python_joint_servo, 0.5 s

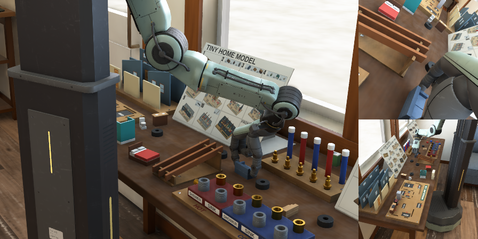R joints 71 15 60 27 -102 -134, 275 -317 11, 1 2 -100, 45 89 2, 35, tips 20 18 149, 20 93 150, 8 53 87, -13 48 77. Torso joints 826. Base. Camera -1121 -893 721, 81 46 -36, 50 -87 2
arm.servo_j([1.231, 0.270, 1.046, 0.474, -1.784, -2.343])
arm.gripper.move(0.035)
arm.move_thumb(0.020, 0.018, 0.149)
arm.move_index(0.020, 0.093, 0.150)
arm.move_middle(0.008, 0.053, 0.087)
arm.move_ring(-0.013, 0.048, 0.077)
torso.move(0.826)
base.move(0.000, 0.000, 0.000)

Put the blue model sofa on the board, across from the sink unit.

arm.servo_j([1.231, 0.250, 1.139, 0.483, -1.849, -2.308])
arm.gripper.move(0.020)
arm.move_thumb(0.021, 0.030, 0.148)
arm.move_index(0.021, 0.083, 0.149)
arm.move_middle(0.008, 0.053, 0.080)
arm.move_ring(-0.013, 0.049, 0.072)
